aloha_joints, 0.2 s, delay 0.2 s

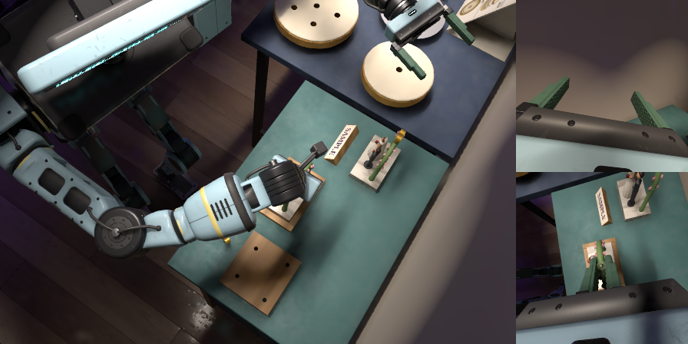R joints 119 -4 -74 65 -82 77 -35, 531 169 162, -10 51 -85, 98 21 1, 13. L joints 33 86 19 109 -109 24 6, 592 488 370, 98 -17 -4, -17 -95 -25, 110. Torso joints 334. Base. Camera 726 -214 1181, -24 28 -93, 70 71 4
[0.573, 1.497, 0.333, 1.894, -1.903, 0.424, 0.101, 1.00, 2.071, -0.062, -1.294, 1.131, -1.436, 1.341, -0.615, 0.11, 0.334, 0.000, 0.000, 0.000]

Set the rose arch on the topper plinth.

[0.574, 1.497, 0.333, 1.894, -1.903, 0.423, 0.101, 1.00, 2.070, -0.061, -1.294, 1.133, -1.437, 1.340, -0.615, 0.24, 0.334, 0.000, 0.000, 0.000]
